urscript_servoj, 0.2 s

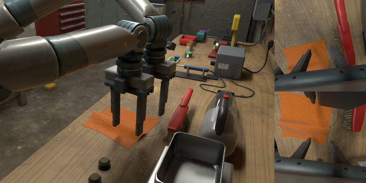R joints 97 -17 -89 54 96 -92 -8, 608 232 55, 0 0 -100, 98 -19 0, 69. L joints -50 140 34 94 121 -64 111, 634 364 55, 0 0 -100, 98 -19 0, 68. Torso joints 637. Camera 844 -325 450, -32 85 -43, 93 37 4
servoj([1.6863, -0.3039, -1.5617, 0.9444, 1.6725, -1.6093, -0.1329]) # right
rq_move(117) # right
servoj([-0.8755, 2.4488, 0.5935, 1.6371, 2.1056, -1.1130, 1.9339]) # left
rq_move(119) # left
set_torso([0.637])

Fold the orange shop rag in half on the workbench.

servoj([1.6810, -0.3041, -1.5644, 0.9460, 1.6692, -1.6055, -0.1314]) # right
servoj([-0.8810, 2.4475, 0.5916, 1.6373, 2.1021, -1.1073, 1.9336]) # left
